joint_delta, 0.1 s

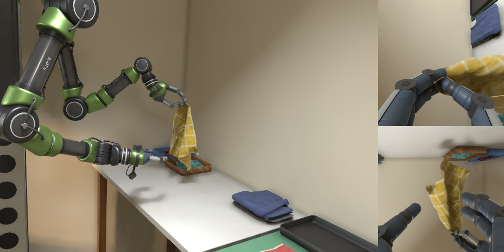R joints -31 -36 107 -100 -43 14, 410 -117 982, 87 47 -17, -48 88 0, 60, tips 0 -39 146, 12 38 147, -12 38 147. L joints -16 4 127 16 -102 3, 572 21 1180, 83 -45 -34, -41 -5 -91, 0, tips 0 3 144, 12 -1 146, -12 -3 147. Torso joints 754. Base. Camera -37 -1337 1376, 42 89 -20, 91 -42 6

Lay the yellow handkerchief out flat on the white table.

R505506494492512508487t500506500i500495500m500495500 L500500500500500501501t500476485i500520489m500522488 B500500500
